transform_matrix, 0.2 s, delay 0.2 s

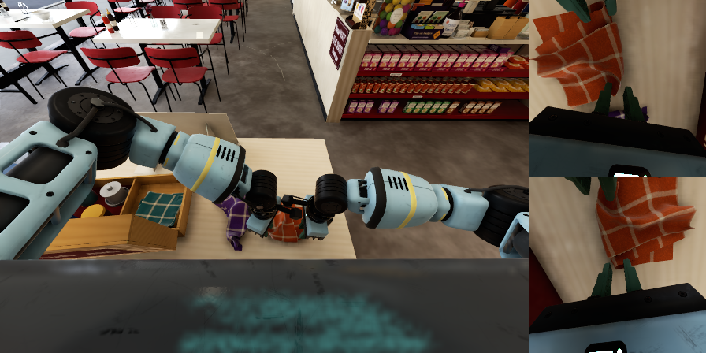R 347 -120 50, 0 15 -99, 100 -5 -1, 22. L 353 -7 50, -2 -6 -100, -88 48 -1, 22. Base. Head 0 52. Camera 107 0 623, 62 0 -78, 0 -100 0
right matrix: 0.050 0.999 0.001 0.347 0.988 -0.049 0.146 -0.120 0.145 -0.006 -0.989 0.050; gripper: 0.022
left matrix: -0.480 -0.877 -0.021 0.353 -0.875 0.480 -0.064 -0.007 0.067 -0.013 -0.998 0.050; gripper: 0.022
base: 0.000 0.000 0.000
head: -0.002 0.899

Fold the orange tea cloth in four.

right matrix: 0.050 0.999 0.001 0.353 0.992 -0.050 0.117 -0.135 0.117 -0.005 -0.993 0.080
left matrix: -0.595 -0.803 -0.024 0.357 -0.802 0.596 -0.053 -0.003 0.056 -0.012 -0.998 0.079
head: -0.004 0.899
